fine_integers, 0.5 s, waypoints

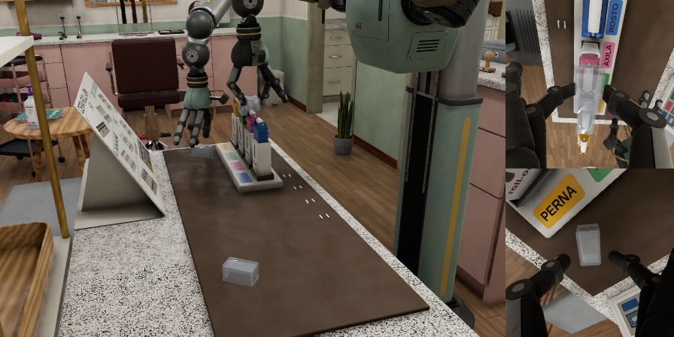R 573 -151 828, 1 0 -100, 59 81 1, 45, tips 0 -32 145, 23 99 132, 0 30 147, -23 103 129. L 464 22 966, -1 1 -100, 100 -2 -1, 24, tips 0 21 144, 23 -82 144, 0 -21 147, -23 -87 141. Base. Camera 757 1137 1231, -24 -90 -37, -96 26 -3
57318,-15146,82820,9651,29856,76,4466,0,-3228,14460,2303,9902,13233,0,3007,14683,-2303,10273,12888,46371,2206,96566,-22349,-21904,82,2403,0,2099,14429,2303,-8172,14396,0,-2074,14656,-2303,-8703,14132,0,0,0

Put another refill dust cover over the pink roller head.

57331,-15163,82806,9651,29853,57,4527,0,-3269,14467,2303,10362,12786,0,3041,14689,-2303,10307,12853,46442,2123,94768,-22448,-21809,-48,907,0,-719,12977,2303,-8137,14414,0,2329,12054,-2303,-8914,13989,-3,-8,-3
